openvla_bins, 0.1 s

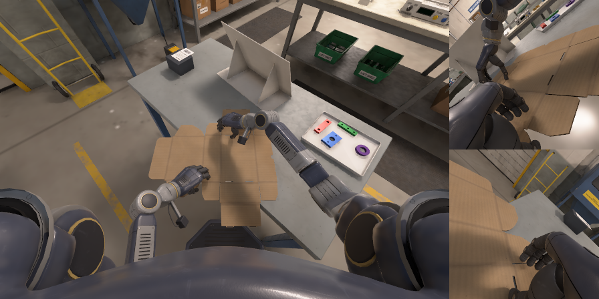R 9 -77 769, -17 38 91, -81 -57 9, 45, tips 16 18 124, 21 78 125, 4 78 125, -12 78 122, -27 80 109. L -91 133 656, 20 28 94, -64 76 -9, 47, tips 16 -16 125, 21 -77 125, 4 -78 125, -12 -79 122, -27 -80 109. Base. Head 0 60. Camera 1453, 0 -50 -87

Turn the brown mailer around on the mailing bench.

128 128 128 128 128 128 131 128 128 128 128 128 128 128 128 128 128 128 128 128 128 128 117 121 132 130 127 127 125 128 128 128 128 128 128 128 128 128 128 128 128 128 128 128 128 128 128 128 128
